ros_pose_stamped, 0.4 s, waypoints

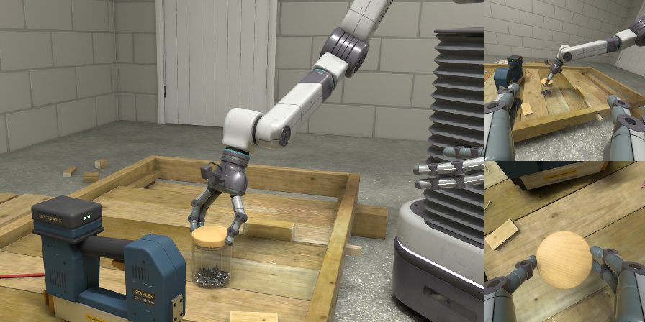R 693 -252 256, 38 14 -91, 35 -94 1, 76, tips 0 -48 145, 12 46 146, -12 45 147. L 440 92 459, 38 -91 -18, -91 -40 10, 126, tips 0 75 145, 12 -74 147, -12 -74 147. Camera 1117 634 658, -47 -85 -24, -88 48 2
right_pose: {position: {x: 0.6931, y: -0.2520, z: 0.2559}, orientation: {x: -0.963, y: -0.173, z: -0.204, w: 0.034}}
right_gripper: {position: 0.0761}
right_thumb: {thumb_x: 0.0000, thumb_y: -0.0477, thumb_z: 0.1452}
right_index: {index_x: 0.0115, index_y: 0.0460, index_z: 0.1463}
right_middle: {middle_x: -0.0115, middle_y: 0.0451, middle_z: 0.1465}
left_pose: {position: {x: 0.4401, y: 0.0920, z: 0.4586}, orientation: {x: 0.660, y: -0.392, z: 0.514, w: 0.382}}
left_gripper: {position: 0.1261}
left_thumb: {thumb_x: 0.0000, thumb_y: 0.0752, thumb_z: 0.1454}
left_index: {index_x: 0.0115, index_y: -0.0741, index_z: 0.1465}
left_middle: {middle_x: -0.0115, middle_y: -0.0741, middle_z: 0.1465}

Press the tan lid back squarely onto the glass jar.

right_pose: {position: {x: 0.6925, y: -0.2520, z: 0.2481}, orientation: {x: -0.963, y: -0.173, z: -0.204, w: 0.034}}
right_gripper: {position: 0.0611}
right_thumb: {thumb_x: 0.0000, thumb_y: -0.0207, thumb_z: 0.1412}
right_index: {index_x: 0.0115, index_y: 0.0248, index_z: 0.1443}
right_middle: {middle_x: -0.0115, middle_y: 0.0243, middle_z: 0.1444}
left_pose: {position: {x: 0.4399, y: 0.0921, z: 0.4587}, orientation: {x: 0.661, y: -0.392, z: 0.513, w: 0.382}}
